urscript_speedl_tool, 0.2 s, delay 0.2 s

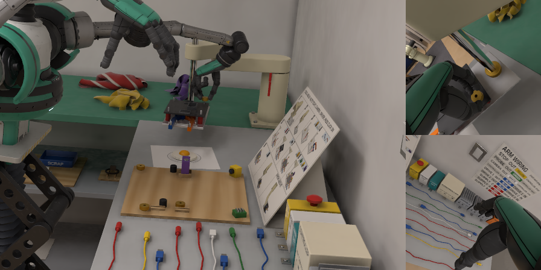R -94 257 1175, 0 100 0, 100 0 -7, 96, tips 15 -12 123, 21 106 124, 4 106 125, -13 107 122, -28 104 102. L 52 568 2195, 0 100 0, 96 -1 -28, 17, tips 15 -30 124, 24 -62 125, 6 -62 125, -10 -42 56, -22 -42 51. Base. Camera 713, 2 31 95, 100 -8 0

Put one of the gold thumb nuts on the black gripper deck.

speedl(in_tool([0.000, 0.000, 0.000, 0.00, 0.00, 0.00]), a=5) # right
rq_move(0) # right
set_thumb([0.000, 0.000, 0.000]) # right
set_index([0.000, 0.000, 0.000]) # right
set_middle([0.000, 0.000, 0.000]) # right
set_ring([0.000, 0.000, 0.000]) # right
set_little([0.000, 0.000, 0.000]) # right
speedl(in_tool([-0.001, 0.001, 0.011, 0.00, 0.00, 0.00]), a=5) # left
rq_move(249) # left
set_thumb([0.000, 0.000, 0.000]) # left
set_index([0.000, 0.000, 0.000]) # left
set_middle([0.000, 0.000, 0.000]) # left
set_ring([0.000, 0.000, 0.000]) # left
set_little([0.000, 0.000, 0.000]) # left
set_base([0.000, 0.000, 0.00])
